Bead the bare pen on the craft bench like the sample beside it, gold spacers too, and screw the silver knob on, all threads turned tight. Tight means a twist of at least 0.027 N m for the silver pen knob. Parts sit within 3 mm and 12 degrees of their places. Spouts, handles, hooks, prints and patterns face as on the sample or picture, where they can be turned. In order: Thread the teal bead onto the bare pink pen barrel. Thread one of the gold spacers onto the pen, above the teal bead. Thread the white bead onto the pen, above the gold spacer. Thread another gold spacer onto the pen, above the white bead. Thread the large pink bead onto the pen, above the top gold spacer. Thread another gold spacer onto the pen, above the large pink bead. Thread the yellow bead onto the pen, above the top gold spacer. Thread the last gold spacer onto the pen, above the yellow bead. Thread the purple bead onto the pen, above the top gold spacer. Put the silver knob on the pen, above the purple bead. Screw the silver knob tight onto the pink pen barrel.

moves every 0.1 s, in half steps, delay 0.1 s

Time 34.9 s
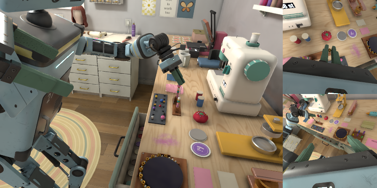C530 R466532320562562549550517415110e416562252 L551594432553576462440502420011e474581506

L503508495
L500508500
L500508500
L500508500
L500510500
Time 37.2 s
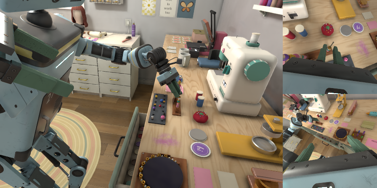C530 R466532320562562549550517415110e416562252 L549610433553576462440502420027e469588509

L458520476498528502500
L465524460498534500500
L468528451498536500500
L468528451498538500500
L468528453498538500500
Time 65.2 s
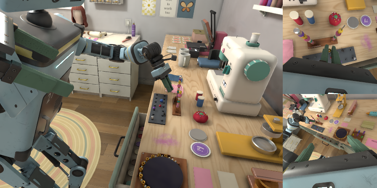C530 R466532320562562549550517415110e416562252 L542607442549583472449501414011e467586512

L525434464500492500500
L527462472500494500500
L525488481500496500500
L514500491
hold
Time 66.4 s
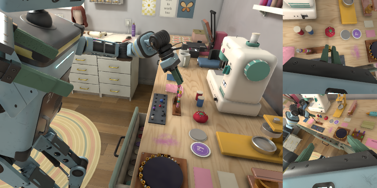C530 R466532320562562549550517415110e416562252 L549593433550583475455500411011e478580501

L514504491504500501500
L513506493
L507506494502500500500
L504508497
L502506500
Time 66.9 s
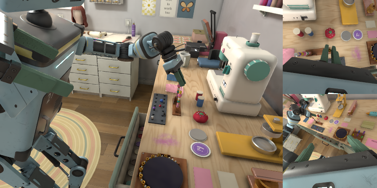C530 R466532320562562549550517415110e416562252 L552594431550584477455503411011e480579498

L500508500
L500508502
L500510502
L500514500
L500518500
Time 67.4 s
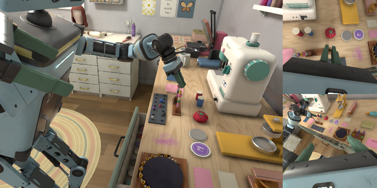C530 R466532320562562549550517415110e416562252 L552597431550584478455503411011e479580498

L500518500
L500516500500500500508
hold
L498502500
hold
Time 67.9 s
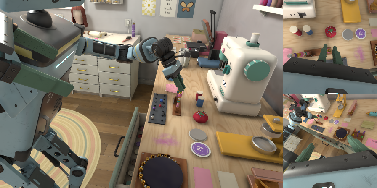C530 R466532320562562549550517415110e416562252 L552601431550584478455503411019e479582499

hold
hold
L487500507
L468500515500500500503
L451512518498498498500
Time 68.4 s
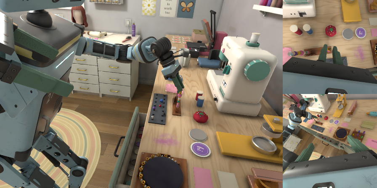C530 R466532320562562549550517415110e416562252 L550601432550583478455503411019e478582500

L436528515497498496500
L428548508495496495500
L427564501495494495500
L426572497495494495500
L430568496494496493500
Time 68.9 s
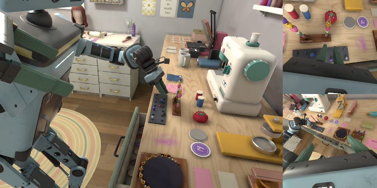C530 R466532320562562549550517415110e416562252 L532612434555580477458502409022e467590510

L449556498495498495500
L473538499497498496500
L490520500
hold
hold
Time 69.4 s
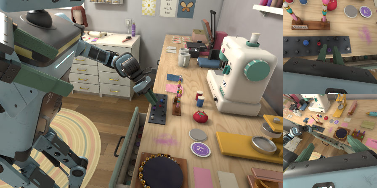C530 R466532320562562549550517415110e416562252 L522623434558578476460501408022e457598515

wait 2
L502512498
L503522495
L503524495
L504520497
L502518498
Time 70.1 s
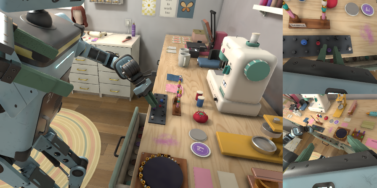C530 R466532320562562549550517415110e416562252 L522627434558578476460501408022e456600514

L500514500
L500508500
hold
hold
L500500500498500502488
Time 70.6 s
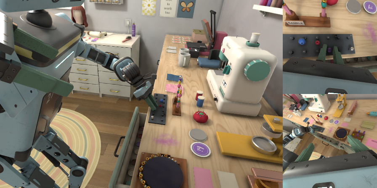C530 R466532320562562549550517415110e416562252 L523630433558578476460501408022e456601514

hold
L500500500500500500500
L500500500
hold
L500500500500500500497
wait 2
L500486500
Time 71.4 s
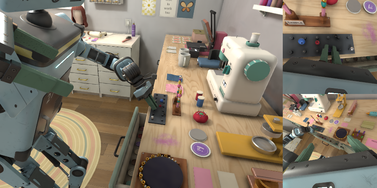C530 R466532320562562549550517415110e416562252 L523630433557578475460500408012e456601514

L502468502
L513452502e522474500
L527440503
L542428504500498500500
L552420504
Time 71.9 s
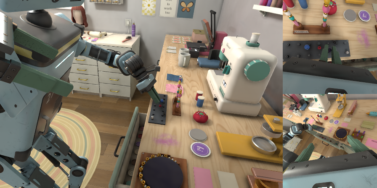C530 R466532320562562549550517415110e416562252 L527618434558578475460500408012e460596513

L558414505500498500500
L558416505500498500500
L556424505
L551436502500498500500
L544460495
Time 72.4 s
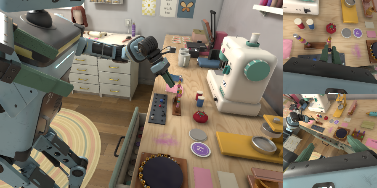C530 R466532320562562549550517415110e416562252 L542596435558578476462500407012e471586508

L535486493
L519500494
hold
hold
hold
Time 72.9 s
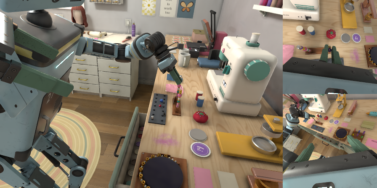C530 R466532320562562549550517415110e416562252 L548593434558578476463500407012e476582503

hold
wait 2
L507500496502498500500
L514502491504498499500
L516504489506500499500
L514506491
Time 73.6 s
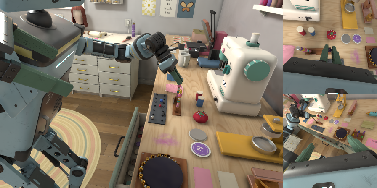C530 R465532320562562549550517415110e416562252 L550593433559578478463501407012e477582502

L509506494502500500500
L504506497
L502506500
L500508500
L500508500
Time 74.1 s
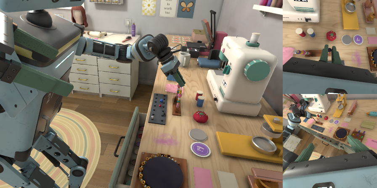C530 R466532320562562549550517415110e416562252 L552595431559578480463503407012e478582499

L500510502
L500512502
L500514500
L500512500
L500510500500500500509
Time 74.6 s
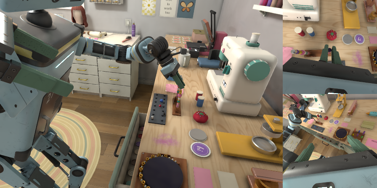C530 R466532320562562549550517415110e416562252 L552598431559578480463503407012e477584500

L500506500
hold
hold
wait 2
L487498507
L471498510
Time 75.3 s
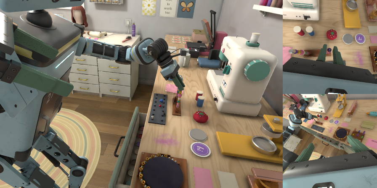C530 R466532320562562549550517415110e416562252 L552599431559578480463503407021e477584500

L459504508499496506500
L452510504500490512497
L455520491501484516500
L461528477500480522500
L466532472501478526500
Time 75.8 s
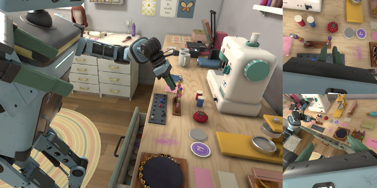C530 R465532320562562549550517415110e416562252 L541601432554583484470501405018e475586502

L466532474501478526500
L464532475501478526500
L464534473501478526500e516496468
L464534473501478526500e517484474
L464532475501478526500e516484476
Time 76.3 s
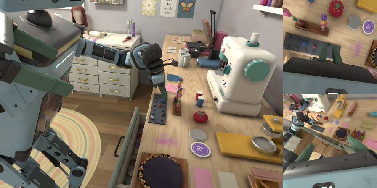C530 R466532320562562549550517415110e416562252 L531610425534594494491497400018e480587492

L464532475501478526500e515488474
L466532472501478526500e513490475
L466534474501478526500e512492477
L469532478501480524500e510492480
L476530482500482520500e505496485
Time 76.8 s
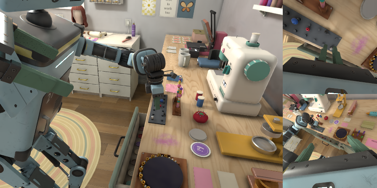C530 R466532320562562549550517415110e416562252 L522619418511599500513499401018e484584485

L483524489499488515500e504498489
L493514495500494508500
L498504498
hold
L500500500
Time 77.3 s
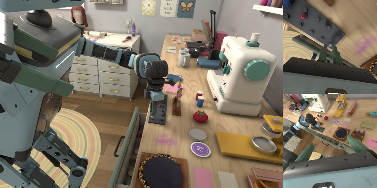C530 R466532320562562549550517415110e416562252 L518624415499600501523501403018e485583482

hold
hold
L500510500
L500520498e499496506
L500524498498500500500e500492508
L502518500e499494506
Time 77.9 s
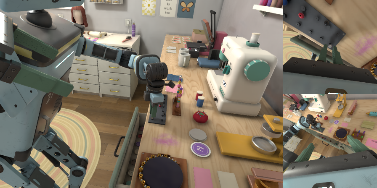C530 R466532320562562549550517415110e416562252 L518627415500600501522501403018e485583483

L500518500e498500502
L500514500
hold
L500502498
L500500498500500498496
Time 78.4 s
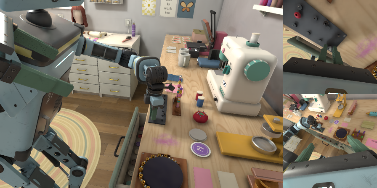C530 R466532320562562549550517415110e416562252 L518630415499600500523500403018e484583483

hold
L500500500500500500496
hold
L500500500500500500497
hold
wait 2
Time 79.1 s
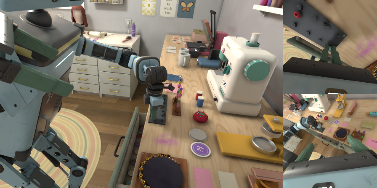C530 R466532320562562549550517415110e416562252 L518630415500600500523500403011e484583483

L500486502
L502470502
L513456505500492500500
L527448511500484500500
L542442518500476502500e514454499
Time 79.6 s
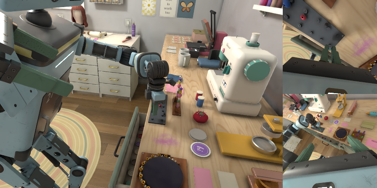C530 R466532320562562549550517415110e416562252 L520623416500600500527500404011e485580484

L556438523500468502500e516440499
L562432526500466500500
L562432526500466500500e512442489
L560434527500464500500e510436488
L560436527500466500500
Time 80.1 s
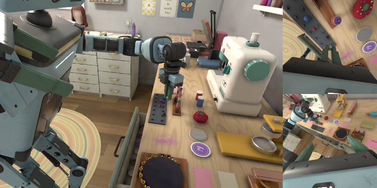C530 R466532320562562549550517415110e416562252 L536605422499600500554500416011e489566482

L556442525500468500500
L552454524500470500500
L540472525502478498500
L525492522502486498500
L513500514
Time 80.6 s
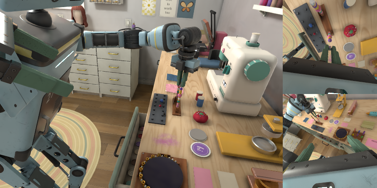C530 R466532320562562549550517415110e416562252 L549593429500600500574500433011e491555477

L505502505500498500500
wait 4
L500500500
hold
hold
L501500504502500500500
L502500508504500501500
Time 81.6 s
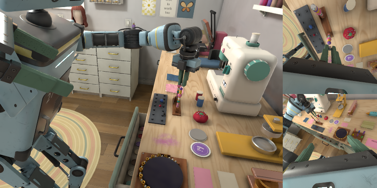C530 R466532320562562549550517415110e416562252 L550594430500600500575500434011e491555476

L502502508504500501500
L501504506504500501500
L501506504
L500506502
L500506500
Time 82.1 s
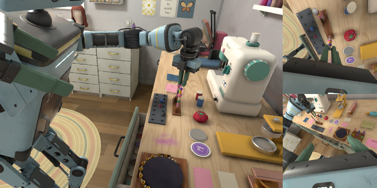C530 R466532320562562549550517415110e416562252 L550594432499600503575503434011e491554476

L500506500
L500506500
L500506500
L500504500
hold
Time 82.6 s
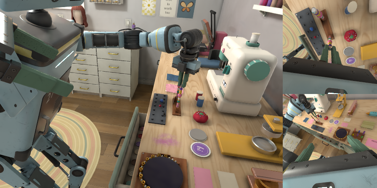C530 R466532320562562549550517415110e416562252 L550596432499600503575503434011e491555476

hold
L500502500500528502500
L498502502500560502500
L498500502498582502500
L500500502498596502500
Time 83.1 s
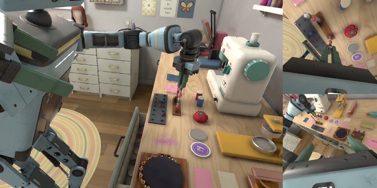C530 R466532320562562549550517415110e416562252 L550596432499600503553503415011e491555476

L500502502498602502500
L498502502498604502500
L500500502498604502500
L500500502498604502500
L500500502498604502500
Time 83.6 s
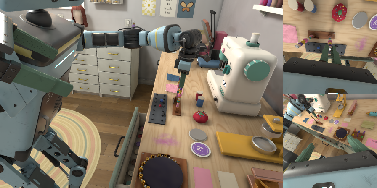C530 R466532320562562549550517415110e416562252 L550596433499600502460501408011e490554478

L500500502498604500500
L500500500498604500500
L500500500500604500500
L500500502500604500500
L500500502498604502500
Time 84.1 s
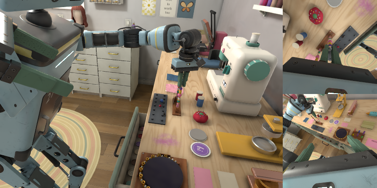C530 R466532320562562549550517415110e416562252 L550596433500600501402500482011e490554479

L500500502498604500500
L500500500498604500500
L500500502500604500500
L500500500500604500500
L500500500498604500500
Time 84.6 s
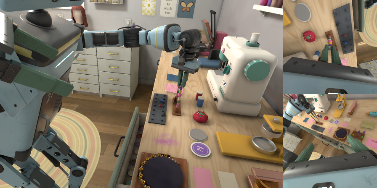C530 R466532320562562549550517415110e416562252 L550596433499600500431499572011e490553479

L500500502498604500500
L500500502498604498500
L500500500500602498500
L500500500500588500500
L500500500500572500500
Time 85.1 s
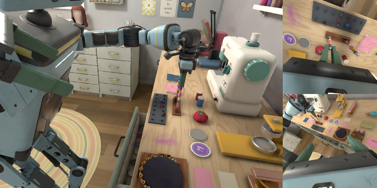C530 R466532320562562549550517415110e416562252 L550596433499600499520501598011e490553480

L500500500500540500500
hold
L500500500500502500500
hold
hold
L498500500500500500512
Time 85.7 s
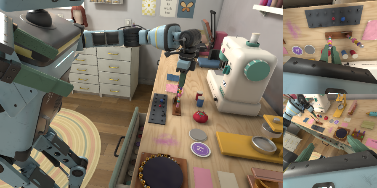C530 R466532320562562549550517415110e416562252 L550596433499600499544501590011e490553480

hold
L500500500
hold
L500500500500494500500
L500500500500470500500
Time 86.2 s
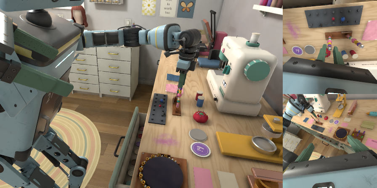C530 R466532320562562549550517415110e416562252 L550596433499600499543501590023e490553480

L500500500500442500500
L500500500500418500500
L500500500500402500500
L500500500498396502500
L500502500498392502500
